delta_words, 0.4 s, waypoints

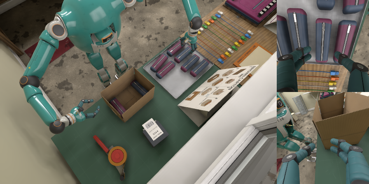R -283 941 304, 59 50 64, 65 19 -74, 40, tips 0 -29 145, 12 28 147, -12 28 146. L 324 1004 749, 1 100 0, -68 1 74, 62, tips 0 40 145, 12 -39 146, -12 -39 146. Base. Camera 1096, -2 93 38, 100 2 0

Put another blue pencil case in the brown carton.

R right 0 open 1t500500500i500500499m500501500 L right 1 down 57 near 2 tipaway 0 open 1t500500500i500500500m500499500 B500500500
